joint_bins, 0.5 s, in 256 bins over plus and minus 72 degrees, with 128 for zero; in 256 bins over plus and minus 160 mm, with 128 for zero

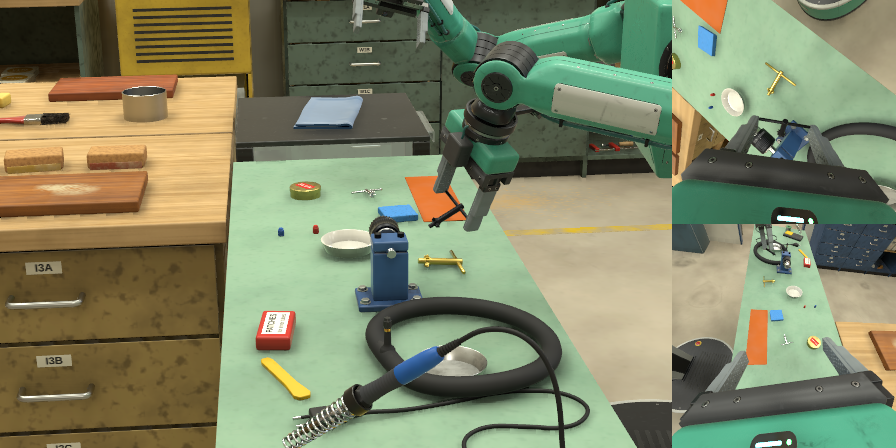R joints 69 33 -35 101 -78 89 -45, 577 -87 1111, 2 78 -63, 94 20 27, 110. L joints 71 95 -61 114 -73 77 -128, 466 486 977, 27 -29 -92, -49 78 -39, 73. Torso joints 539. Camera 511 1952 1468, 8 -94 -34, -100 -8 -2

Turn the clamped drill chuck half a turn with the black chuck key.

128 128 128 128 128 128 128 255 131 111 134 103 147 154 146 147 128
